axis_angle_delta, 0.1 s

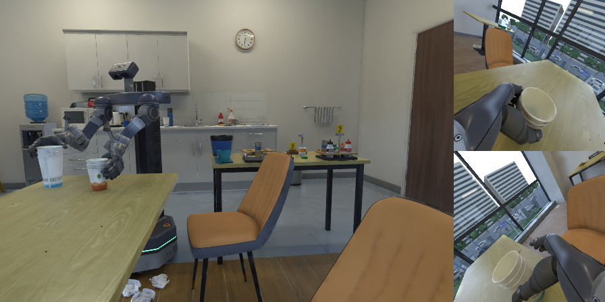R 695 209 904, 46 84 -30, 88 -48 -1, 96, tips 15 -12 123, 21 106 124, 4 106 125, -13 107 122, -28 104 102. L 682 495 825, 86 -9 -50, -10 -99 1, 65, tips 15 -8 124, 21 -88 125, 4 -89 126, -12 -85 122, -28 -86 109. Base. Camera 1343 1377 1022, -89 -44 -13, -44 90 -1

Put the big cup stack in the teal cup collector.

right position: -0.2 0.4 -0.3; rotation: 0.82 -0.57 0.00 2.6; thumb: 0.0 0.0 0.0; index: 0.0 0.0 0.0; middle: 0.0 0.0 0.0; ring: 0.0 0.0 0.0
left position: 0.0 0.0 0.0; rotation: 0.93 -0.34 -0.12 0.1; gripper: 5.0; thumb: 0.0 -0.8 0.0; index: 0.0 0.6 0.0; middle: 0.0 0.2 0.0; ring: 0.0 0.1 0.0; little: 0.0 0.1 0.0
base: 0.0 0.0 0.0
